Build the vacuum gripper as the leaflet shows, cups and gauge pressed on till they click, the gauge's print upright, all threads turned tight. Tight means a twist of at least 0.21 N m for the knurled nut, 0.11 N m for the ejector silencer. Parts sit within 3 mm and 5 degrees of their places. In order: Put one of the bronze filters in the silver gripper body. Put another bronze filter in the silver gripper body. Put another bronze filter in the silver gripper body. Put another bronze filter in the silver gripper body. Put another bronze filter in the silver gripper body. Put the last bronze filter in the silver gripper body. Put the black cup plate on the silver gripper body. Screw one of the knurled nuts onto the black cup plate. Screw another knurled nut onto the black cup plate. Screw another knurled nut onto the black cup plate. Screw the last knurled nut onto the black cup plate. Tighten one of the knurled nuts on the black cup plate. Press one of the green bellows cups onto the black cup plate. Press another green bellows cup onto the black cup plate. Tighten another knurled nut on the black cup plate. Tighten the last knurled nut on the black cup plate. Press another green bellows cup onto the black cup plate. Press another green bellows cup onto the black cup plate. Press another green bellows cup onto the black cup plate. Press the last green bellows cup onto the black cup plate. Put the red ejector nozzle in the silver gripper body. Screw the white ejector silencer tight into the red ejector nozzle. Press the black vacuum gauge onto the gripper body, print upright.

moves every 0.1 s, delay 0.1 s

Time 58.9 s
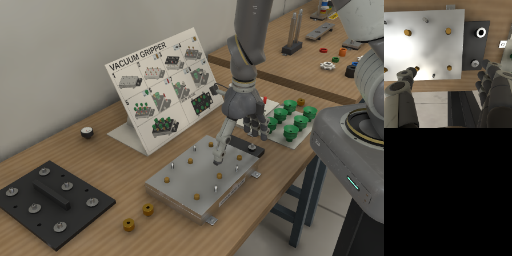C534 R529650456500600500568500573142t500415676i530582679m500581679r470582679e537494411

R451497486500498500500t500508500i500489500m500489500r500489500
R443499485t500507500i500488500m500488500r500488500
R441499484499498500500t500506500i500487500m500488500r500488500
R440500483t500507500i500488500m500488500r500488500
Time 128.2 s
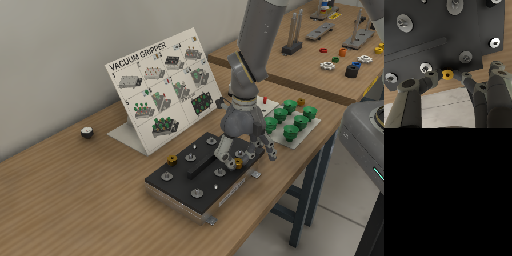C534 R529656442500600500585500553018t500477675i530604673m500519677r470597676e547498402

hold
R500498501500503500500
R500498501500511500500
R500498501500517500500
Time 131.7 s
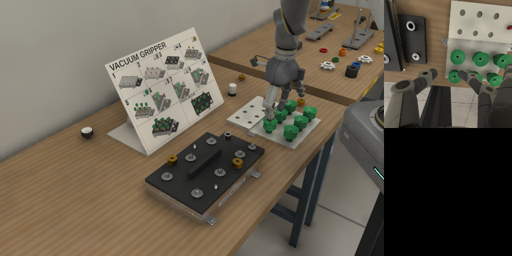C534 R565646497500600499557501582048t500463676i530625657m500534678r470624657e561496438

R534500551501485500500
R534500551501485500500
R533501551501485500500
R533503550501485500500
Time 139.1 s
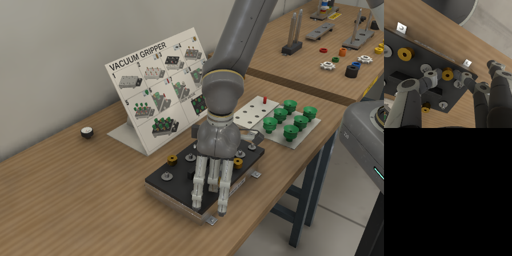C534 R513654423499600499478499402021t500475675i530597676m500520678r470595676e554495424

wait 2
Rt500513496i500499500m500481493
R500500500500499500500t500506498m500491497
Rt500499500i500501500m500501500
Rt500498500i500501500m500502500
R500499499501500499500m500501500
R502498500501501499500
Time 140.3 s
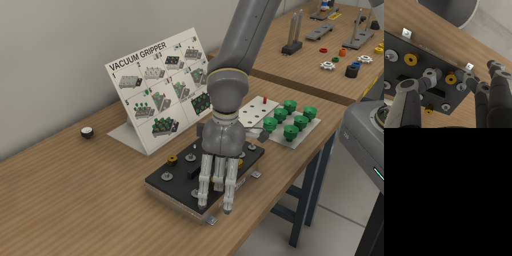C534 R518654425500600500478500402030t500473676i530598676m500526679r470595676e556494424

R474500505m500493498
R475500510m500491497
R482500494m500489497
R490500475m500490497
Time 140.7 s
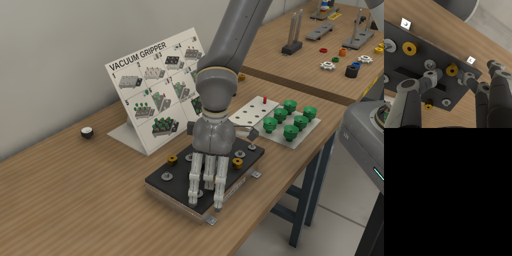C534 R510654426500600500478500402028t500475676i530598676m500526679r470595677e553496426

R506500479i500509495m500501500r500510495
R520500495t500499500i500515491m500505501r500517491
R530500496r500516490
R531500490t500505498i500510493r500510493
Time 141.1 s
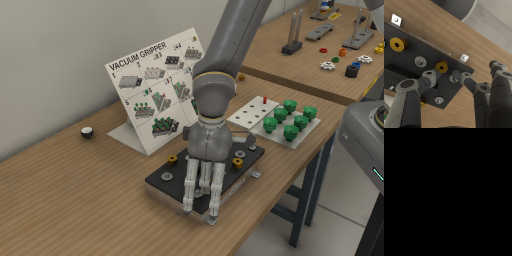C534 R509654421499600500479500402027t500470677i530605672m500520677r470603673e553495422

R519500504t500508498m500502501
R508501526t500508498r500503498
R494501522t500503500i500504497r500505497
R481500505t500500501i500507495r500508494
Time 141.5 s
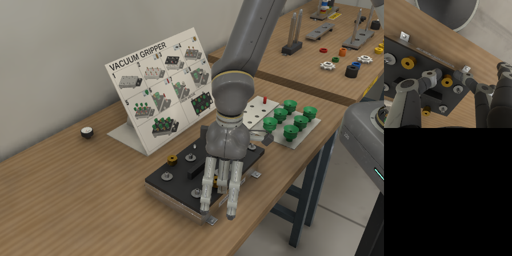C534 R519654424500600500478500402026t500474675i530614665m500524678r470613666e557494423

R472499503
R473500509i500504497m500495499
R482501494t500499500m500494498
R491500473
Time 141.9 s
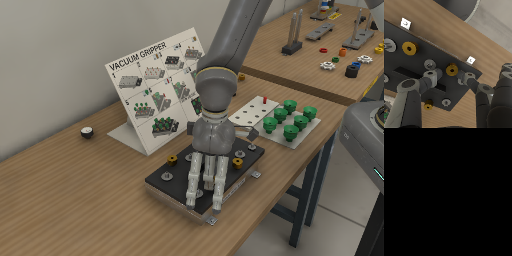C534 R509654426500600500478500402029t500474676i530621660m500527679r470620660e553496426

R506500478i500502498m500499500r500502498
R520500496r500503498
R530500496i500502498m500501501
R528500489t500506498
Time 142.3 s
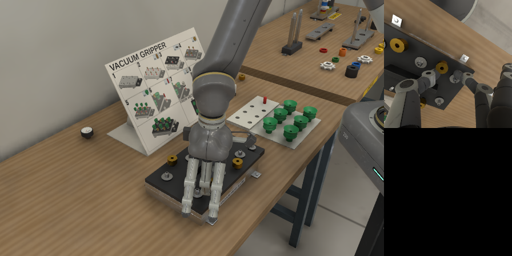C534 R510654421500600500479500402031t500469677i530622659m500523678r470622659e553495422

R518500504t500508498
R508500526t500508498
R495500522t500503500
R481501504t500500501i500501499r500500499
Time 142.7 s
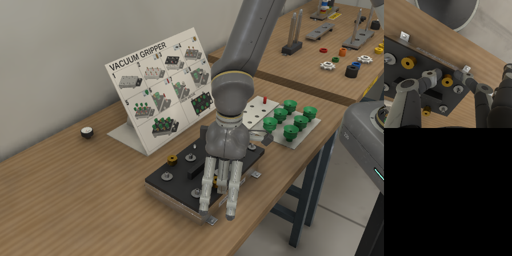C534 R518654424500600500478500402026t500474675i530623658m500524678r470624658e557494424

R472500503m500498499
R473500509t500499500m500495498r500501499
R482500494m500493498
R492500473m500496499r500503497
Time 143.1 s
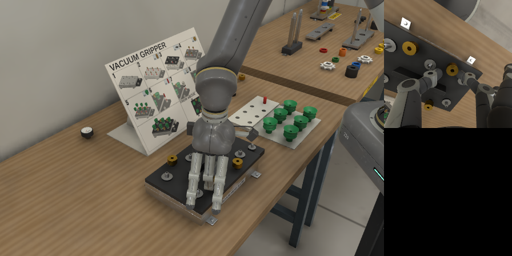C534 R509654427500600500478500402029t500474676i530624657m500527679r470620661e553496426

R506500478m500499500r500504496
R520500495m500501500r500504496
R530501496r500503497
R529500489
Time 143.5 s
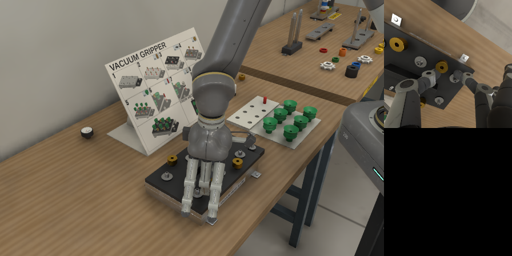C534 R510654421500600500479500402030t500469677i530624657m500523678r470620661e553496422

R518500504t500507498
R508501526t500508498r500503497
R495501522t500503499r500503497
R481500504r500503497
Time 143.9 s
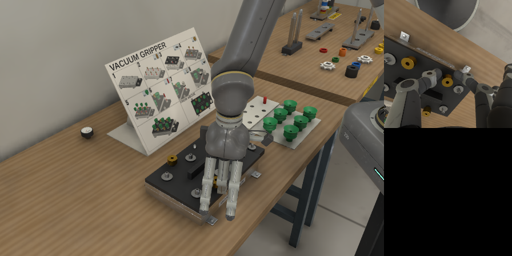C534 R518654424500600500478500402027t500474675i530624657m500524678r470619662e556494424

R472499502t500499501r500503497
R473500509m500494500r500503497
R482500494m500493499
R492500473m500496499r500505496
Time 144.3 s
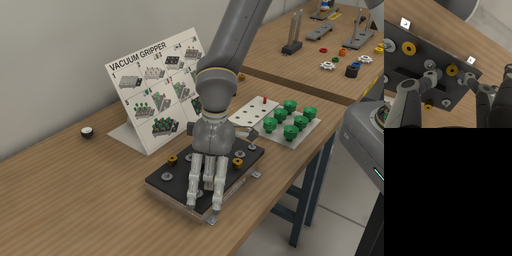C534 R509654427500600500478500402029t500474676i530624657m500527678r470616664e553497427

R506500477m500500499r500506495
R520500496m500501500
R530501497t500503499r500505496
R530500490t500505498r500505496
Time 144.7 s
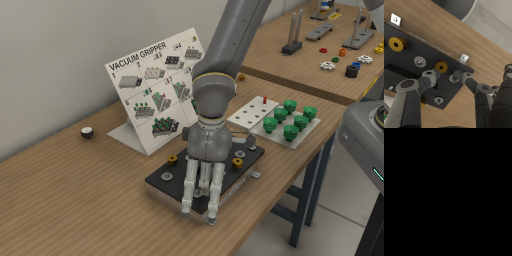C534 R509654421499600500479500402030t500470677i530624657m500523678r470618663e553496422

R519500504t500507498
R508501525t500507498r500504496
R494500521t500503499
R481500504t500501500r500502498
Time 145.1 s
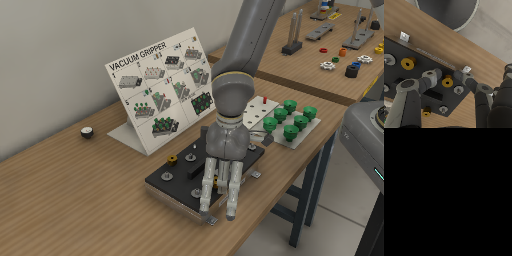C534 R519655424500600500478500402026t500474676i530624657m500524678r470623659e556494424

R473500503t500499501
R474500509m500495499
R482500494t500499500m500494498
R491500473m500494499
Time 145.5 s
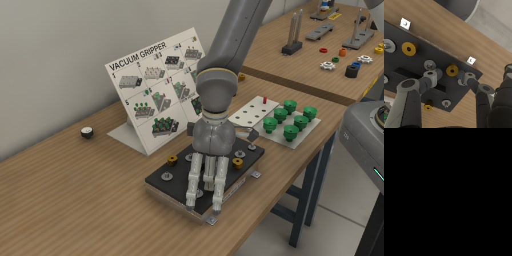C534 R510655426500600500478500402030t500474676i530624657m500527679r470625657e553497427

R506500478m500499500
R520500496
R529500496
R528500489t500506499m500501500
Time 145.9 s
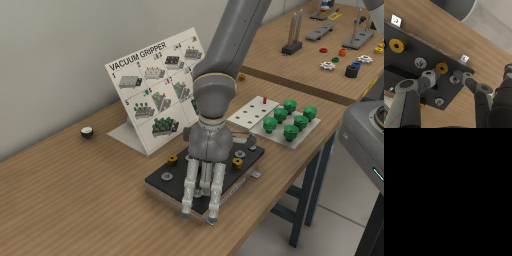C534 R510655421500600500479500402031t500469677i530624657m500523678r470625657e553496423

R518500504t500508498
R509501526t500508498
R495500522t500504499
R481500504t500500501
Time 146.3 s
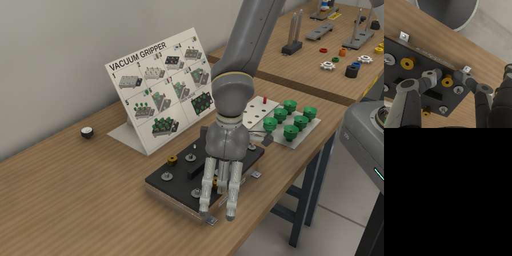C534 R519655424500600500478500402026t500474675i530624657m500524678r470625657e556494424

R472500502
R473500509t500498501m500495499
R482500495t500499500m500494499
R492500473
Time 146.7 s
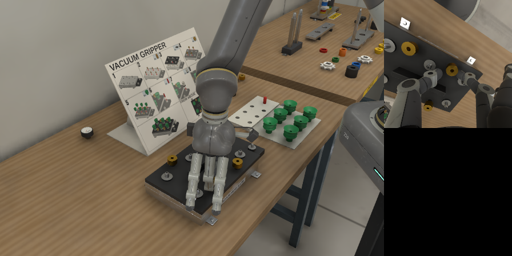C534 R509655427500600500478500402029t500474676i530624657m500527679r470625657e553497427

R506500477m500499500
R519500495
R529501496m500501500
R529500487t500506498
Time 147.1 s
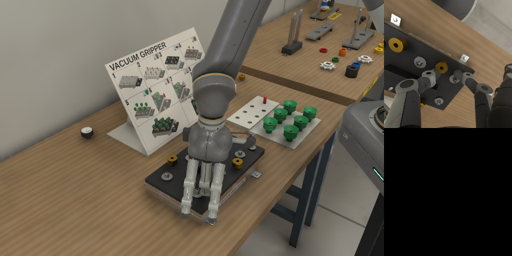C534 R509655421500600500479500402031t500469677i530624657m500523678r470625657e553496423

R515500486t500508498
Rt500509498
R500500500t500508498
hold
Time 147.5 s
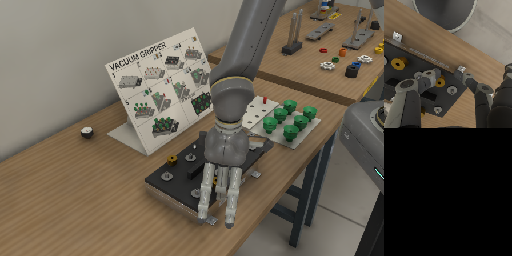C534 R518655417500600500478500402029t500472676i530624657m500524678r470625657e554494420

R500499502t500506498
R503500517
R504500531
R493500521t500499500
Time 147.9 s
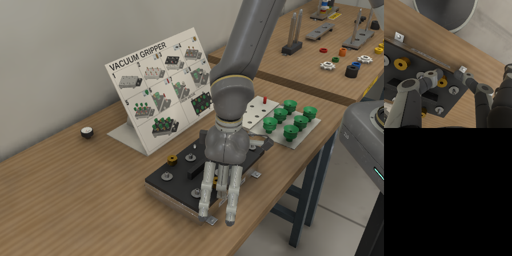C534 R518655420500600500478500402024t500477675i530624657m500524678r470625657e555494422

R480500504t500496501
R473500504e490506498
R475501509m500494499e490507500
R482500493t500498501m500493499e491505493
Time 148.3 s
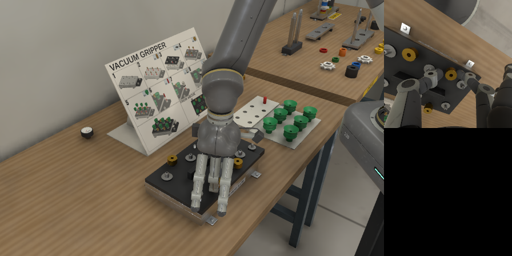C534 R512655425500600500478500402030t500476675i530624657m500529679r470625657e554496426

R491500473m500494499e493501484
R506500478m500499500
R520500495
R529500496m500501500
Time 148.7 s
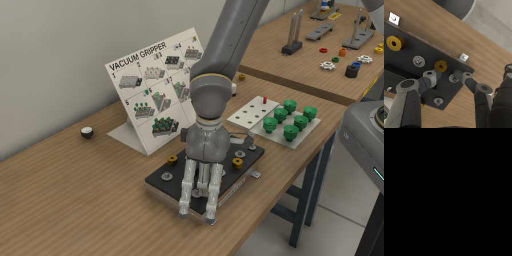C534 R507655420500600501478500402028t500471677i530624657m500523678r470625657e551497422

R529500490t500506499
R519500504t500508498
R509501525t500508498
R494501522t500503499
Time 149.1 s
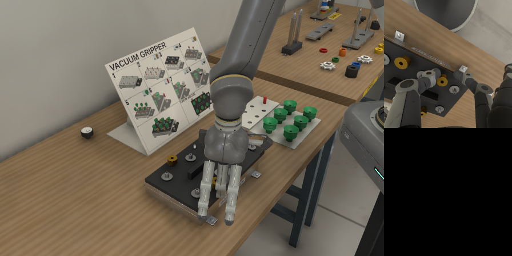C534 R518655420500600500478500402028t500472676i530624657m500524678r470625657e555494421

R481500505t500500499
R473499503t500499500
R474501509
R482501494m500493498
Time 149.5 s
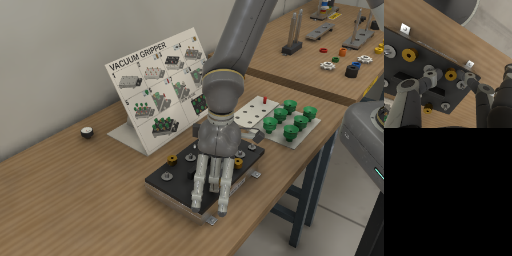C534 R512655425500600500478500402031t500475675i530624657m500529679r470625657e554496426

R491500473
R505499478m500499500
R520500496
R530501496
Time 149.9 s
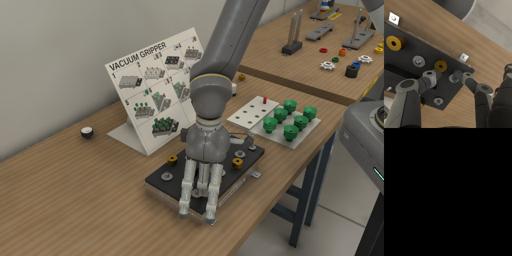C534 R507655420500600501478500402028t500471676i530624657m500523678r470625657e551497422

R529500489t500506499
R518500504t500507499
R508500525t500508499
R494500522t500503499
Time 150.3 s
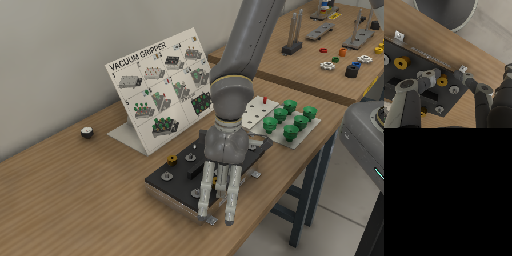C534 R518655420500600500478500402028t500472676i530624657m500524678r470625657e555494422

R481500505t500500499
R473500503t500499500
R474501509
R482501494m500493498
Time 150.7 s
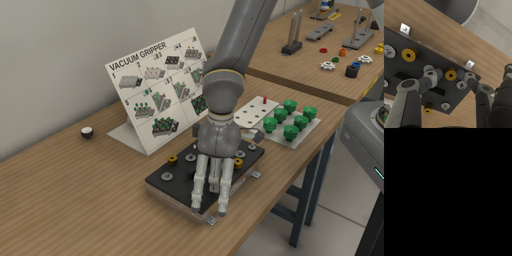C534 R512655425500600500478500402030t500475675i530624657m500529679r470625657e554496426

R491500473t500499500
R506499478m500499499
R520500496m500501500
R529501496
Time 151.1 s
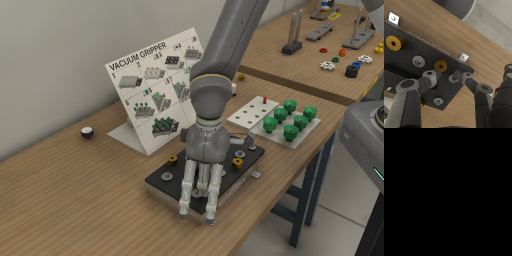C534 R507655420500600501478500402028t500471676i530624657m500522677r470625657e551497422

R530501489t500505499
R521500504t500508499
R509500525t500508498
R494500522t500504499
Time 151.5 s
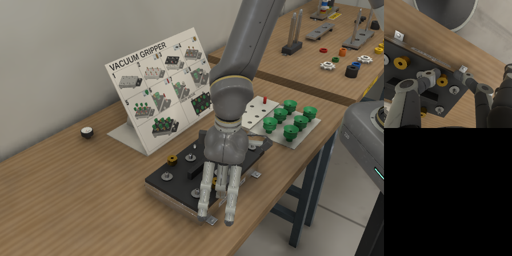C534 R518655420500600500478500402028t500472676i530624657m500523678r470625657e555494422

R480500505t500501500
R472500503t500499500
R469500509
R481501494m500493499
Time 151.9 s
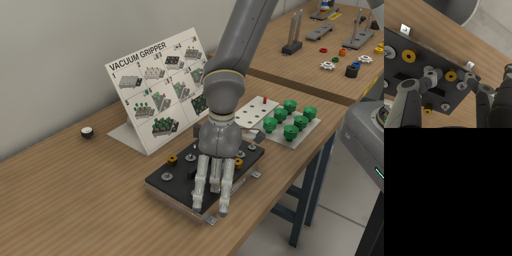C534 R512655425500600500479500402031t500475676i530624657m500529679r470625657e553496426

R492500473
R507499477m500499500
R520500495
R529501496m500501500
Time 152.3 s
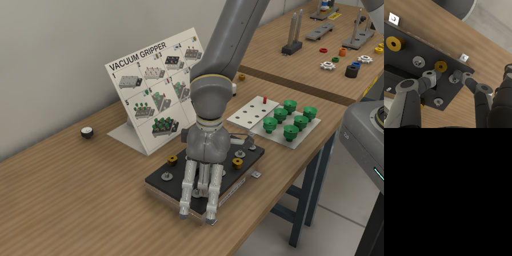C534 R508655420500600501478500402028t500471676i530624657m500523678r470625657e551497423

R532501490t500505499
R521499504t500508499
R509500525t500508499
R494501522t500503499
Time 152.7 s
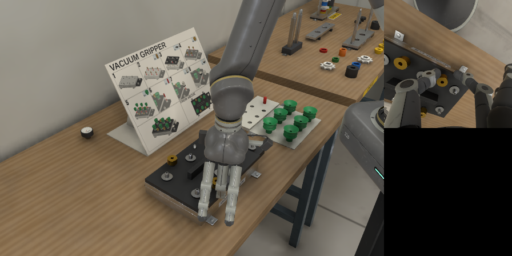C534 R518655420500600500478500402028t500472676i530624657m500524678r470625657e555494422

R481500505t500499500
R473500503t500498500
R473500510m500495499
R494501501m500493498
